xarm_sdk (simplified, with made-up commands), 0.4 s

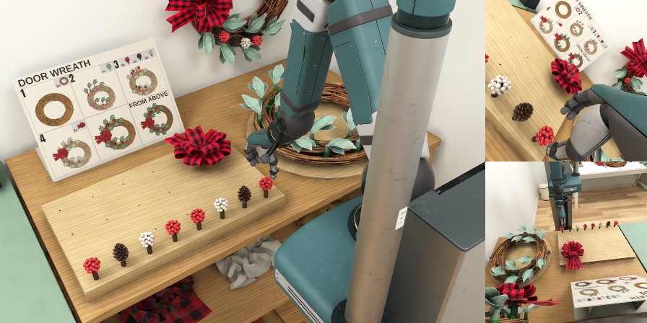R 465 -13 105, 1 -10 -99, 100 8 0, 52, tips 15 13 124, 24 80 125, 7 80 125. Base. Camera -347 540 940, 66 -40 -64, -54 -84 -3
arm.set_servo_cartesian([464.8, -13.4, 104.6, -179.9, 5.9, 94.6])
arm.set_gripper_position(463)
arm.move_thumb(15.1, 13.1, 124.2)
arm.move_index(23.5, 80.4, 125.4)
arm.move_middle(6.6, 80.3, 125.4)
base.move(0.0, 0.0, 0.0)

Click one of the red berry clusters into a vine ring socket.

arm.set_servo_cartesian([465.0, -18.2, 62.2, -180.0, 6.0, 94.4])
arm.set_gripper_position(465)
arm.move_thumb(15.2, 12.9, 124.9)
arm.move_index(23.6, 80.6, 125.9)
arm.move_middle(6.6, 80.4, 125.5)
